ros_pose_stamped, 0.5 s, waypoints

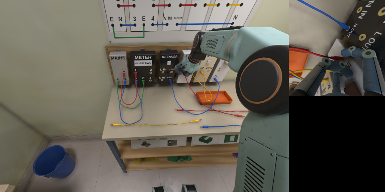R 637 -62 125, 41 0 -91, 91 -2 41, 31, tips 0 28 99, 19 9 135, -20 9 135. Base. Camera 75 206 535, 70 -4 -72, -6 -100 0
pose: {position: {x: 0.6375, y: -0.0620, z: 0.1255}, orientation: {x: 0.698, y: 0.686, z: 0.148, w: 0.145}}
gripper: {position: 0.0314}
thumb: {thumb_x: 0.0000, thumb_y: 0.0281, thumb_z: 0.0994}
index: {index_x: 0.0194, index_y: 0.0088, index_z: 0.1349}
middle: {middle_x: -0.0196, middle_y: 0.0092, middle_z: 0.1348}
base: {forward: 0.0000, left: 0.0000, turn_left: 0.000}

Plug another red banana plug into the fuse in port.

pose: {position: {x: 0.6374, y: -0.0622, z: 0.1243}, orientation: {x: 0.698, y: 0.686, z: 0.147, w: 0.145}}
gripper: {position: 0.0217}
thumb: {thumb_x: 0.0000, thumb_y: 0.0281, thumb_z: 0.1020}
index: {index_x: 0.0141, index_y: 0.0072, index_z: 0.1412}
middle: {middle_x: -0.0115, middle_y: 0.0063, middle_z: 0.1386}
base: {forward: -0.0001, left: 0.0000, turn_left: 0.000}
